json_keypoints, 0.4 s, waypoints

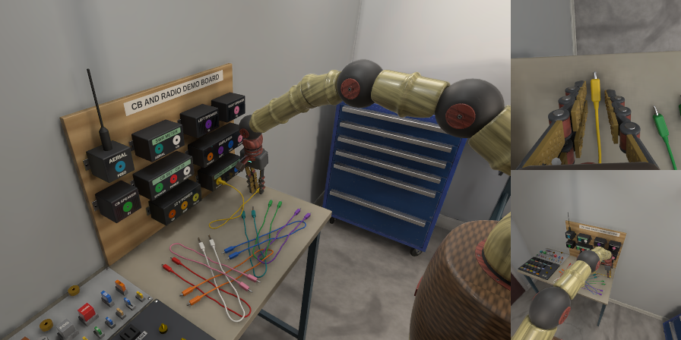R 828 -84 24, 4 -19 -98, -99 -10 -2, 23. Camera 158 736 743, 55 -66 -52, -77 -64 1
{"arm": {"points": [822.9, -62.1, 141.4, 849.2, -82.3, 24.1, 806.9, -86.7, 23.1]}}

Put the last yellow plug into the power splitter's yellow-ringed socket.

{"arm": {"points": [823.7, -62.1, 140.5, 838.6, -83.5, 23.0, 818.7, -85.6, 22.5]}}
